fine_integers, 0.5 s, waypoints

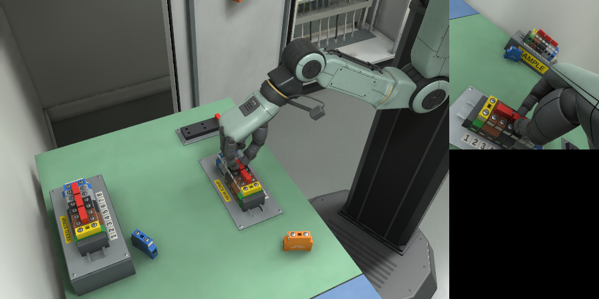R 479 -196 84, 8 -3 -100, 91 -40 8, 0, tips 19 44 148, 23 68 150, 8 53 78, -13 50 70. Base. Camera 975 228 794, -51 -48 -72, -69 73 0
47867,-19562,8379,25737,16769,756,0,1909,4419,14769,2261,6810,14953,799,5287,7839,-1341,4973,7028,0,0,0

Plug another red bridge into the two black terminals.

47847,-19535,5332,26624,15341,847,0,2334,7548,13313,2750,3751,13416,798,5384,7622,-1341,5060,6791,-13,0,1
